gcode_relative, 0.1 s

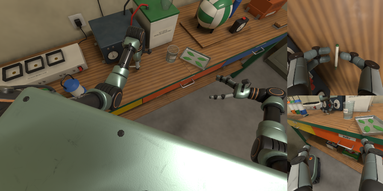R 556 -258 48, 14 92 -37, 98 -19 -8, 126, tips 0 -75 146, 12 74 147, -12 74 147. L 586 220 19, 7 2 -100, -94 -33 -7, 22, tips 0 20 129, 12 -19 131, -12 -19 131. Camera 111 19 660, 39 14 -91, 32 -95 0

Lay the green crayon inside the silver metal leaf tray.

T2 G91 G1 X-0.4 Y-0.6 Z-1.5
